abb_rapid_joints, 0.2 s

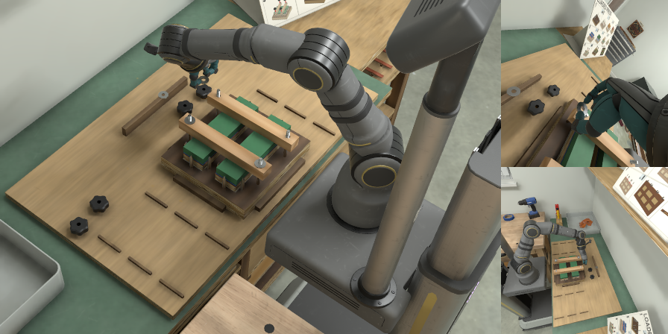R joints -35 26 -27 94 -26 71 111, 489 -5 158, 1 0 -100, 0 -100 0, 10, tips 15 24 91, 14 55 91, 5 37 57. Torso joints 495. Base. Camera -244 928 1326, 34 -53 -78, -80 -59 6
MoveAbsJ [-35.1,25.8,-27.0,94.2,-26.4,70.8,110.8], vmax, fine, tool0;
g_MoveTo 9.9;
Set_thumb [14.5,23.6,90.5];
Set_index [14.5,55.5,91.3];
Set_middle [5.2,36.8,56.9];
Set_torso [494.5];
Set_base [0.0,0.0,0.0];

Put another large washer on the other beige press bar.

MoveAbsJ [-36.6,20.1,-28.2,102.5,-29.2,69.0,112.5], vmax, fine, tool0;
g_MoveTo 7.3;
Set_thumb [14.8,26.0,89.4];
Set_index [15.3,52.9,90.1];
Set_middle [5.2,36.8,57.0];
